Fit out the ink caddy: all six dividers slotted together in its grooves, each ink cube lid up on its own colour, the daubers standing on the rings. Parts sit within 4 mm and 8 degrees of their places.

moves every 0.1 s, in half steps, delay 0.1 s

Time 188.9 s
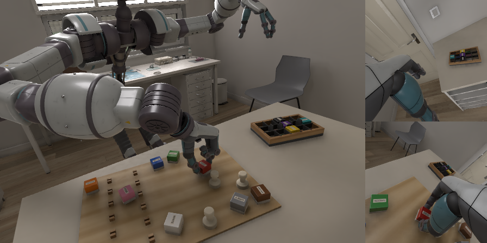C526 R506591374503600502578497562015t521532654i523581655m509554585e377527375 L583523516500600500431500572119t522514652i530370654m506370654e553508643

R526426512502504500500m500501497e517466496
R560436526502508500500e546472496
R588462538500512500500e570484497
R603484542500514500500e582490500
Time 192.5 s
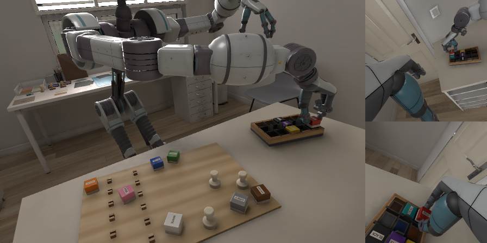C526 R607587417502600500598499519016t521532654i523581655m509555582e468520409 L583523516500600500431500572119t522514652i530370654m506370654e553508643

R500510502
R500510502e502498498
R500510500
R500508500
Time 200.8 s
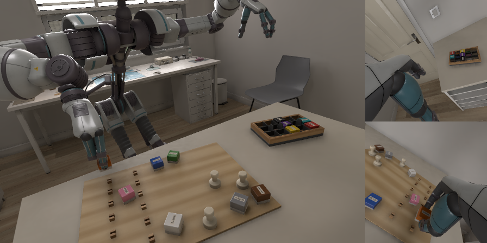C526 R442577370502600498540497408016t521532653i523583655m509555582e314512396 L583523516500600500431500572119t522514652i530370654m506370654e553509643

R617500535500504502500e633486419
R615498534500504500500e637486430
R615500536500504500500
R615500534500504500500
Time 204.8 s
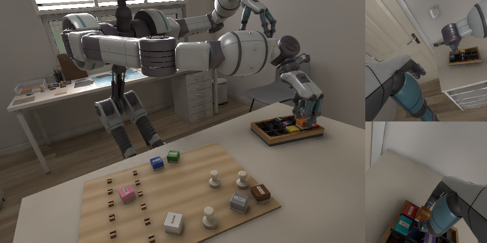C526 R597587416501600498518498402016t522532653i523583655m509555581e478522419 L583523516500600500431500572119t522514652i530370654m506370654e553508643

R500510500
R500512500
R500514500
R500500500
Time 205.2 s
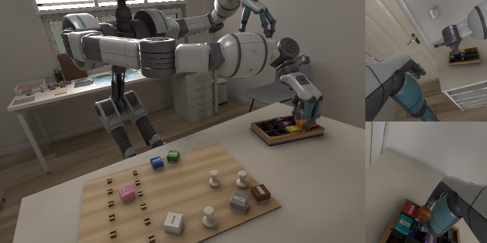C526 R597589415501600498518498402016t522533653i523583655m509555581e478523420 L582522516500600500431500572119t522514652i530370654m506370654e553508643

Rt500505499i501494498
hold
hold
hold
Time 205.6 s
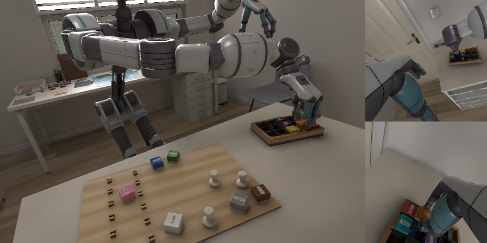C526 R597588415501600498518498402016t522532653i523582654m509555581e478523420 L583523516500600500431500572119t522514652i530370654m506370654e553508643

hold
R500492500
R500484500
R500480500
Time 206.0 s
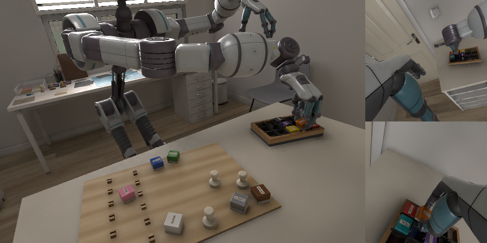C526 R597587415501600498518497402016t522532653i523582654m509555581e478523419 L583523516500600500431500572119t522514652i530370654m506370654e553508643

R500484500
R500490500
hold
hold
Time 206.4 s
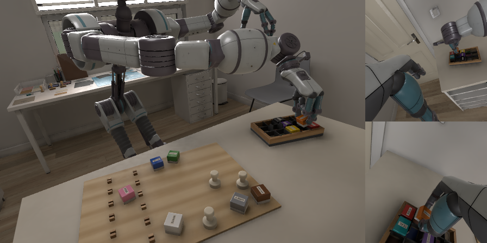C526 R597584415501600498518498402016t522532653i523582654m509555581e478521419 L583523516500600500431500572119t522514652i530370654m506370654e553508643

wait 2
R500500500501500504500
R502502500501500506500
R502502500498500508500
R502502500498500508500
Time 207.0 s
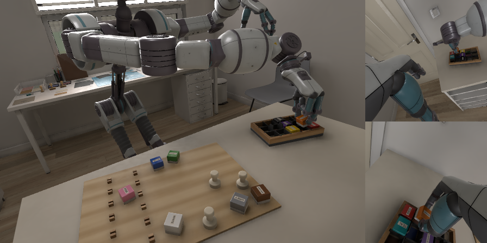C526 R597584415499600498518498402016t522532653i523582654m509555581e479521420 L583522516500600500431500572119t522514652i530370654m506370654e553508643

R502500500498500508500
R502500498499502506500
R502502500499502506500
R502502500498500508500
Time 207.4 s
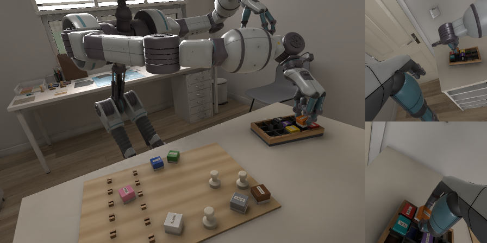C526 R597584415493600497518498402016t522532653i523582654m509555581e482521425 L583523516500600500431500572119t522514652i530370654m506370654e553508643

R502502500498500508500t499505499
R502500500498500508500
R502500500498500508500
R500500498498500508500
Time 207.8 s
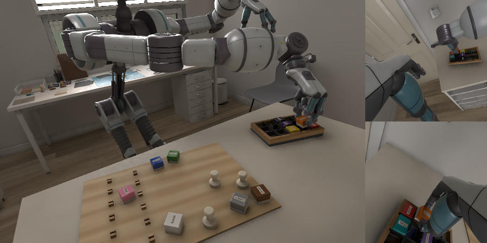C526 R598585415488599496518499402016t521532653i523582654m509555581e484520427 L583523516500600500431500572119t522514652i530370654m506370654e553508643

R500502498498500508500
R502502500499500506500
R502502500499500506500
R502502500498500508500
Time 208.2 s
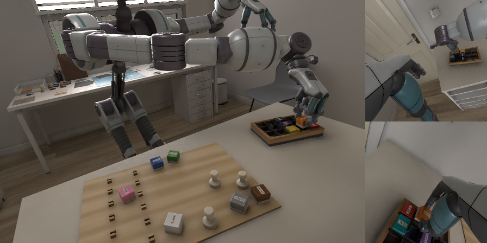C526 R598585415483598496518499402016t521532653i523582654m509555581e487520432 L583523516500600500431500572119t522514652i530370654m506370654e553508643

R502502500498500508500
R502502500498500508500
R500500498496500507500
R502500500496500507500
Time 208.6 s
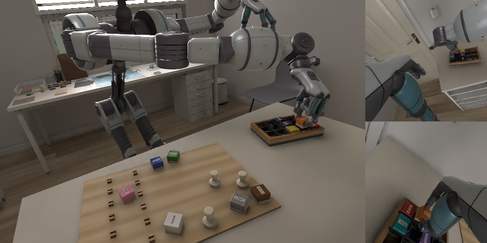C526 R598586415477597495518499402016t521532653i523582654m509555581e490520437 L583523516500600500431500572119t522514652i530370654m506370654e553508643

R502500500498500508500
R502504500
R502508500499500504500
R500512498
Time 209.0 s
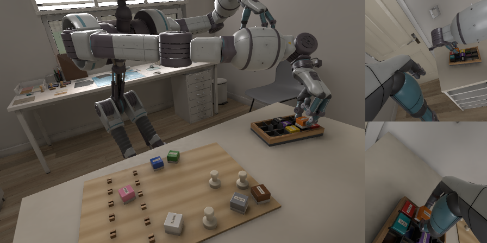C526 R598586415473596494518499402016t521532653i523582654m509555581e492520441 L583523516500600500431500572119t522514652i530370654m506370654e553508643

R500512500
R500512500
R500510500
R500510502
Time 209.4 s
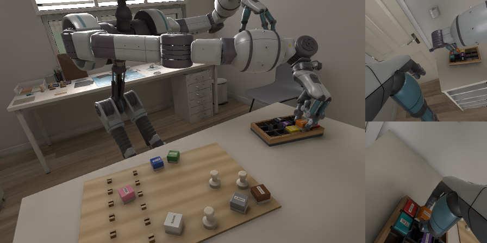C526 R598588415472596494518499402016t521532653i523582654m509555581e493522443 L583523516500600500431500572119t522514652i530370654m506370654e553508643

R500512500
R500510500t501506499
hold
hold
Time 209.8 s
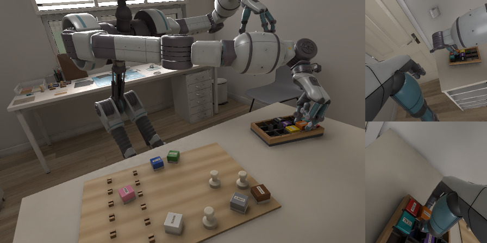C526 R598590415472596493518499402016t521532653i523582654m509555581e493523443 L583523516500600500431500572119t522514652i530370654m506370654e553508643

R500502500t500503500i500498500
Rt499500500i499500500
Rt500499500i500501500
hold
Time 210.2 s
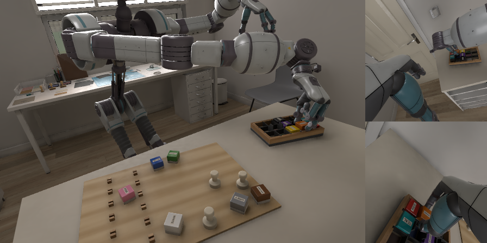C526 R598590415472596493518498402017t521531653i523583654m509555581e493523443 L583522516500600500431500572119t522514652i530370654m506370654e553508643

Rt500499500i500501500
Ri500502500
R500490498t500497499i499505500
R497472497t500497499i499506500
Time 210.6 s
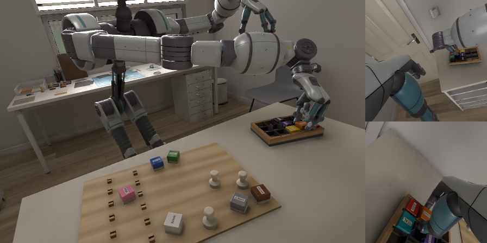C526 R598590415472596493518498402019t521529653i523583654m509555581e493523443 L583523516500600500431500572119t522514652i530370654m506370654e553508643

R486448489500502498500t500497500m500499503e484464462
R468436476500504498500m500499507e469456436
R439448453501506496500i500501501m500499509e443464397
R414474438501510494500m499500507e421482376
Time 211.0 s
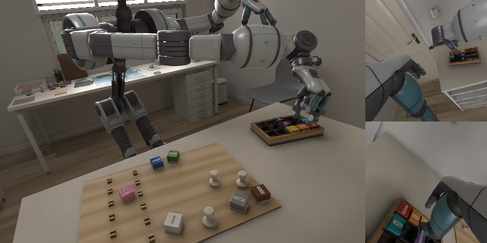C526 R595581413473596493517498401025t521526653i522589654m509554584e489517436 L583523516500600500431500572119t522514652i530370654m506370654e553508643

R400492426499512494500t501500500m499500505e409494375
R400498426501512494500e406498389
R399502428501512494500e407502401
R399500428501512494500e405502411
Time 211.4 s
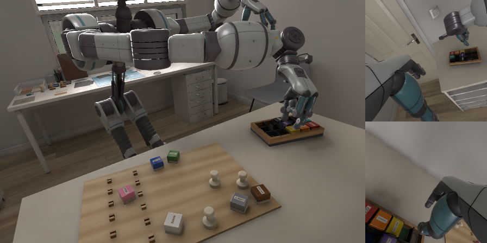C526 R577578400478597493510496401025t521526653i522590655m508554592e472515412 L582523516500600500431500572119t522514652i530370654m506370654e553508643

R399502428501512496500e405502421
R400502426501512496500e402502427
R400504426501512494500e402502433
R400500426499512494500e399502438
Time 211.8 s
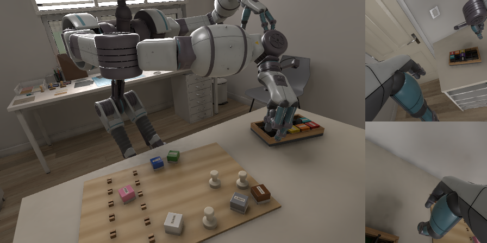C526 R557578386482598495502495400025t521526653i522590655m508554592e453515395 L583523516500600500431500572119t522514652i530370654m506370654e553508643

R399500428499512494500e399500447
R399502428501510496500e400502451
R401500429501510494500e399500457
R401502429501512494500e398504463
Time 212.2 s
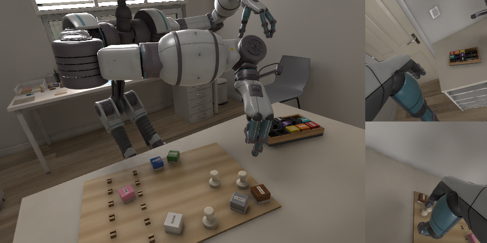C526 R538578371487599495494494400025t521526653i522590655m508554592e432515383 L583522516500600500431500572119t522514652i530370654m506370654e553508643

R404498427499512494500e398500469
R401502429501512494500e399502473
R399502430501512494500e399500477
R401498429499512494500e395500483
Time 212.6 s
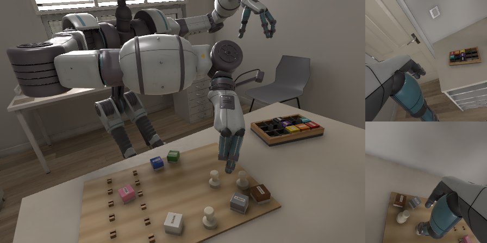C526 R518578356491600496486495401025t521526653i522590655m508554592e411516376 L583523516500600500431500572119t522514652i530370654m506370654e553508643

R401500429499510494500e398502487
R401500429501510494500e399500492
R407502432501510494500e407496495
R417500440501510494500
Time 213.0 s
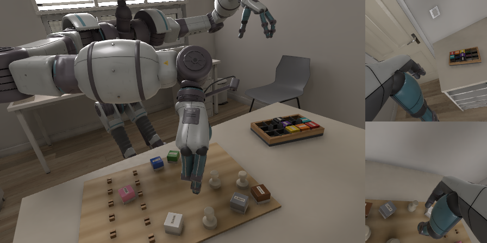C526 R498578342496600497479496402025t521526653i522590655m508554592e390516374 L583523516500600500431500572119t522514652i530370654m506370654e553508643

R440500456501508496500
R461502473
R484500488498502500500
R495500495
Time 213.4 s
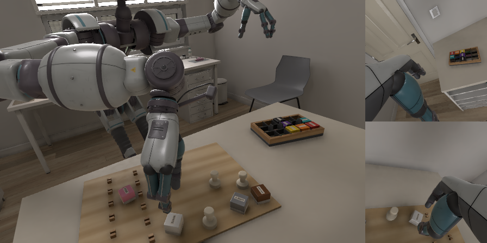C526 R484578332499600498473497404025t521526653i522590655m508554592e377516374 L582522516500600500431500572119t522514652i530370654m506370654e553508643

hold
hold
hold
R500508498
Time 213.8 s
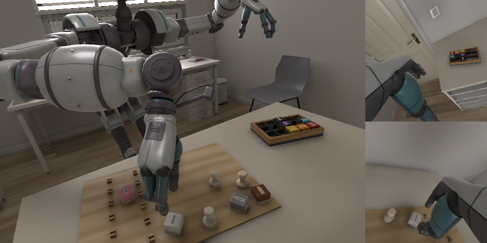C526 R484578332499600497473497404025t521526653i522590655m508554592e377516374 L583523516500600500431500572119t522514652i530370654m506370654e553508643

R501518496
R504536493
R504550491e510514500
R502556492
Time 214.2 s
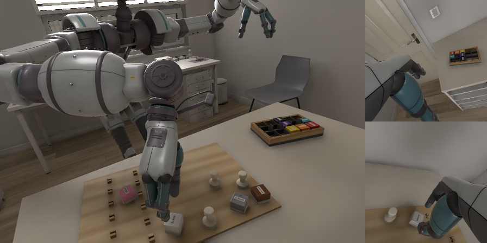C526 R485583331499600497473497404025t521526653i522590655m508554592e377518374 L583522516500600500431500572119t522514652i530370654m506370654e553508643

R499550494t500501500i500497500
R498538498t500505500i500494500
R500526500i500494500
Rt500504500i501494500
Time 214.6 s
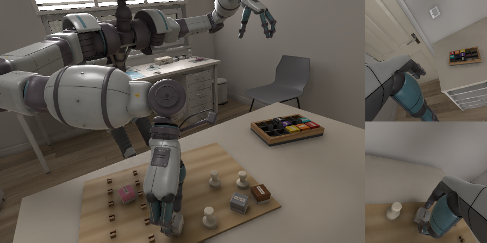C526 R485592330499600497473497404021t522529653i522586655m508554592e379521374 L583523516500600500431500572119t522514652i530370654m506370654e553508643

Rt500503500i501494500
Rt500503500i501497500
R500500500t500502500i500497499
Rt500505499i500494498m500500497
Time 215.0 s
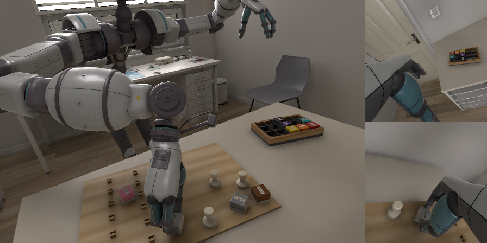C526 R485593330499600497473497404017t522531653i523582655m508554592e379522374 L583523516500600500431500572119t522514652i530370654m506370654e553508643

Rm501500496
Rt501507499i501493499
R500494500i501494499m500500496
R500482500m500500496
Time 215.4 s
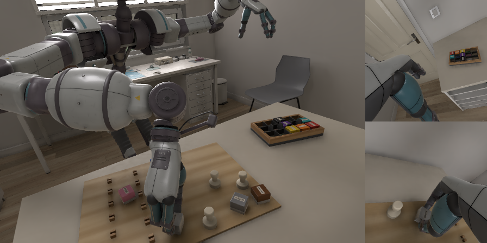C526 R485593330499600497473497404016t522531653i523581655m509554588e379522374 L583523516500600500431500572119t522514652i530370654m506370654e553508643

R502460502m500500496
R505434505m500500496e498468498
R519426523502496500500
R544438549502492500500m500501497
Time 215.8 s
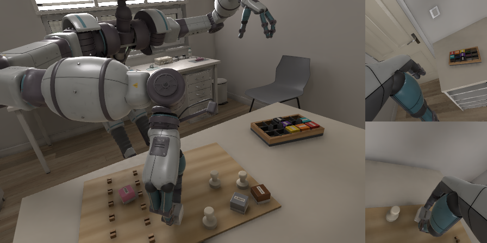C526 R486584330499600497473497404016t522531653i523581655m509554583e378519374 L583523516500600500431500572119t522514652i530370654m506370654e553508643

R566464572500490500500
R576482583500490500500e562492499
R578496583500490500500e563496502
R577500585500488500500e571498504
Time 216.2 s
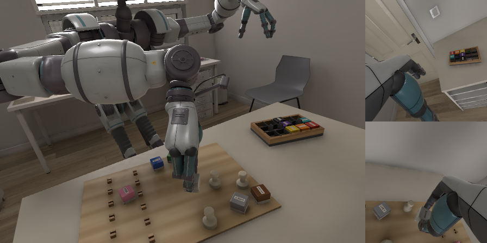C526 R498577345500600497480497402016t522531653i523581655m509555581e386516374 L583523516500600500431500572119t522514652i530370654m506370654e553508643

R577502587502488500500e572504506
R575500587502488500500e574504508
R577498585500488500500e575502511
R577500585500488500500e577502513
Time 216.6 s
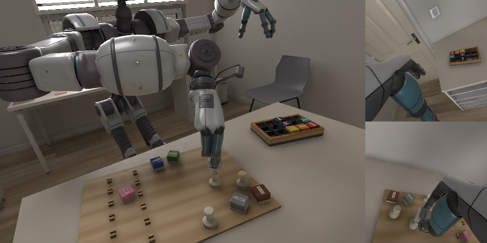C526 R514577362500600497488497401016t522531653i523581655m509555581e400516375 L583522516500600500431500572119t522514652i530370654m506370654e553508643

R577502585502488500500e580506518
R577500585502488500500e581506522
R577500587500488500500e581504524
R575502587500488500500e580504526
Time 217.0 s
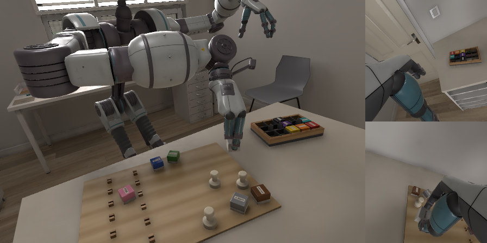C526 R531577382499600497497497400016t522531653i523581655m509555581e421517379 L583522516500600500431500572119t522514652i530370654m506370654e553508643

R575500585500488498500e578500528
R577498585500488498500
R577500585500488500500
R577500585500488500500e584504544
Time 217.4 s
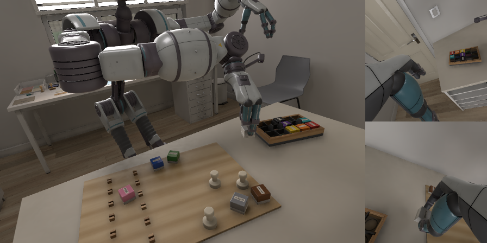C526 R545577397500600497505497400016t522531653i523581655m509555581e433517384 L583523516500600500431500572119t522514652i530370654m506370654e553508643

R577500585500488498500e580498545
R575498585500488498500e576496546
R575500585500488500500e580504553
R575500585498488500500e578502556
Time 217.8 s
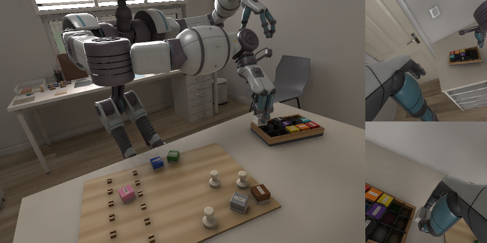C526 R562577416500600498514498401016t522531653i523581655m509555581e453518396 L583523516500600500431500572119t522514652i530370654m506370654e553508643

R570510579498490498500e570506555
R559526567500492498500e555512547
R539536546500494498500
R518534520
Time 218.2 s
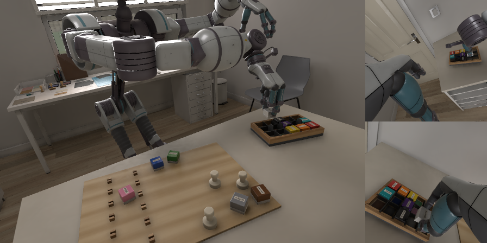C526 R573580429500600497519497402016t522531653i523581655m509555581e464519404 L583523516500600500431500572119t522514652i530370654m506370654e553508643

R503524503
R498512498
hold
hold
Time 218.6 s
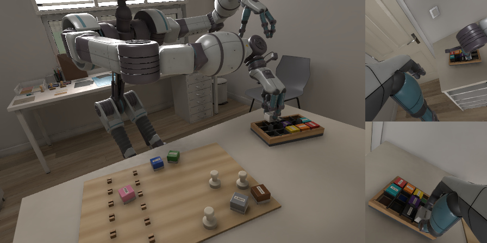C526 R575584430501600497520497402016t522531653i523581655m509555581e466522406 L582522516500600500431500572119t522514652i530370654m506370654e553508643

hold
R500502500
R498504498500502502500
R499506496
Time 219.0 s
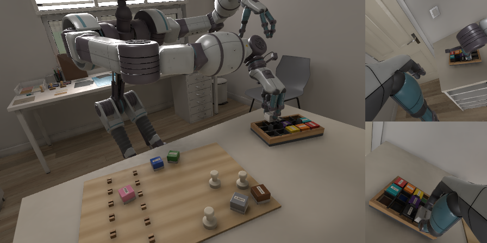C526 R575584430501600497520497402016t522531653i523581655m509555581e466522406 L583523516500600500431500572119t522514652i530370654m506370654e553508643

R499508496498502502500
R500510498
R500510500
R500510500
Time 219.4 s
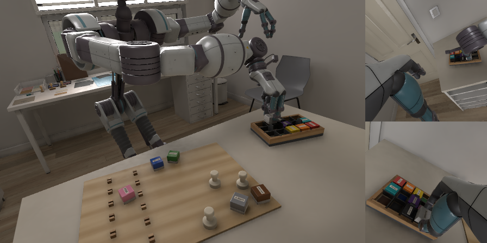C526 R575586430500600496519496402016t522531653i523581655m509555581e466523407 L583523516500600500431500572119t522514652i530370654m506370654e553508643

R500510500
R500510500
R500510500
R500510500
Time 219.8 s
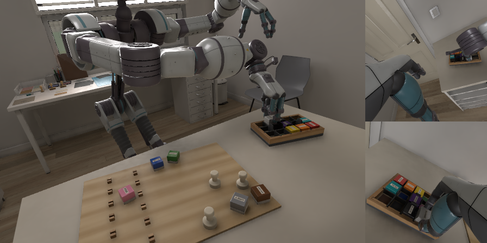C526 R575588430500600496519496402016t522531653i523581655m509555581e466524407 L583523516500600500431500572119t522514652i530370654m506370654e553508643

R500510500
R500508500
hold
hold
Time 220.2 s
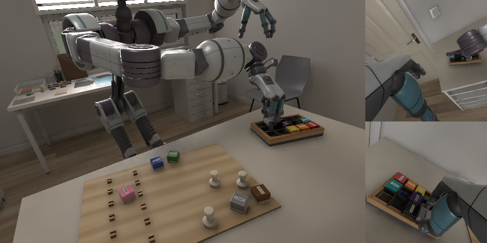C526 R575590430500600496519496402016t522531653i523581655m509555581e466525407 L583523516500600500431500572119t522514652i530370654m506370654e553508643

hold
R500502500t500503499i500497499
Rt499500500i500499500
R500504500t500499500i500501500
Rt500499500
Rt500498500i500501500
R500500500i500501500
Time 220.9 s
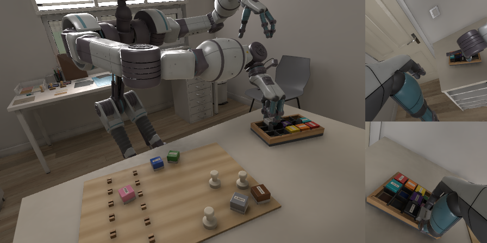C526 R575590430500600496519496402018t522531653i523583655m509555581e466525407 L583522516500600500431500572119t522514652i530370654m506370654e553508643

R500490500t500493500i499505499m500500501e504488501
R498474500t500492500i499507499m500499506e502482498
R487448495500502500500t500495500m500500507e492470488
R468436489500504500500t500501500i500502500m500500507e481468477
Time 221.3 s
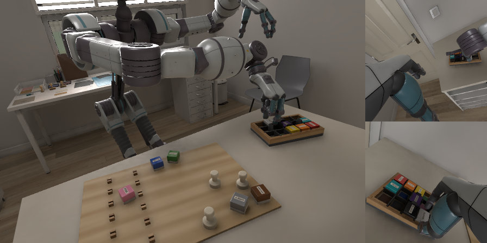C526 R575588430500600496519496402025t521525653i522588654m509555583e466524407 L583523516500600500431500572119t522514652i530370654m506370654e553508643

R436446475500510500500m500500506e458474460
R407470465502512500500e435482444
R393490457502514500500e422460437
R389498457502514500500e424426444
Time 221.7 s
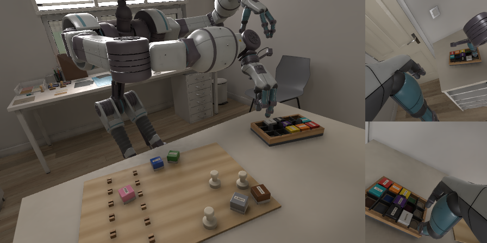C526 R560578425500600496512496401026t522526653i522590654m509554592e454516396 L583523516500600500431500572119t522514652i530370654m506370654e553508643

R389500457502516502500m500500501e429412453
R388498459502516502500e424432456
R390500459502516502500e419438459
R389500457502516502500e416452463
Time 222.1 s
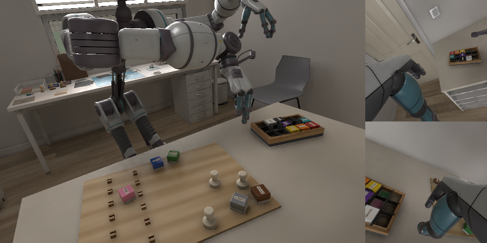C526 R541578417501600496503496400025t522526653i522590654m509554593e442505388 L583523516500600500431500572119t522514652i530370654m506370654e553508643

R389500455502516502500e412472464
R389502457502516502500e404492462
R389504457502516502500e405478468
R389502457502516502500e409462477
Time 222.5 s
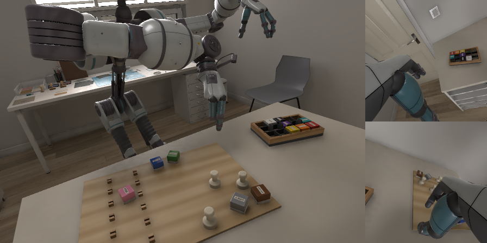C526 R516578407500600496492496400025t522526653i522590654m509554593e419497379 L583523516500600500431500572119t522514652i530370654m506370654e553508643

R390498459502516502500e402470478
R390500459502514502500e396494479
R396502460502514502500e400502482
R408500463500512502500e410502490
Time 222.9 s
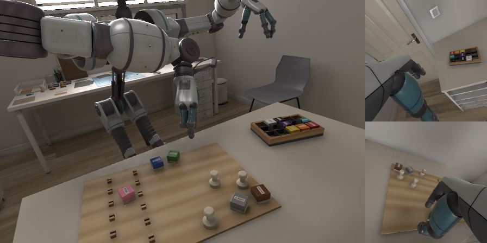C526 R497578400500600497483497402025t522526653i522590654m509554593e404494376 L583523516500600500431500572119t522514652i530370654m506370654e553509643

R432500474500510502500e434500493
R456502484e456498496
R481502494500504502500e480500498
hold
